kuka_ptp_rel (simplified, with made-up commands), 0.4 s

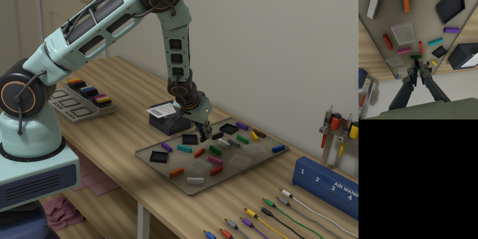R joints 37 45 39 123 27 -14 -64, 583 29 869, 56 20 -80, -35 94 0, 9. Torso joints 369. Base. Camera -236 -904 1533, 54 71 -45, 81 -58 6

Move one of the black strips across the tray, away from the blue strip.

PTP_REL {A1 3.55, A2 6.24, A3 4.74, A4 11.47, A5 -2.84, A6 -17.41, A7 2.12}
GRIP(6.2)
